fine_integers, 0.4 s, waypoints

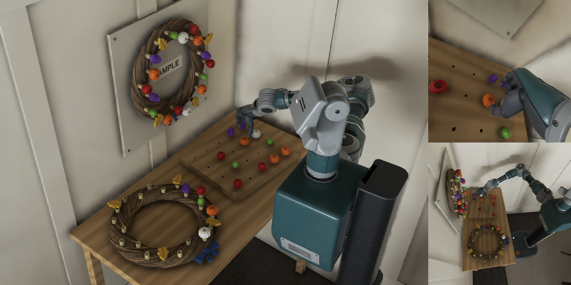R 544 -499 98, 3 0 -100, 90 -43 3, 33, tips 15 14 124, 15 80 125, 6 43 74, -10 41 66, -22 39 60. Base. Camera -247 903 1317, 43 -65 -62, -83 -56 0
54371,-49939,9789,26408,16654,395,3297,1521,1386,12448,1532,8027,12528,614,4339,7408,-990,4054,6586,-2169,3880,5982,0,0,0

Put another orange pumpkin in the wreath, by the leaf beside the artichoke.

54044,-49903,5128,26484,16680,520,3343,1548,1400,12444,1529,8021,12531,612,4340,7418,-993,4059,6526,-2147,3873,5981,2,-15,0
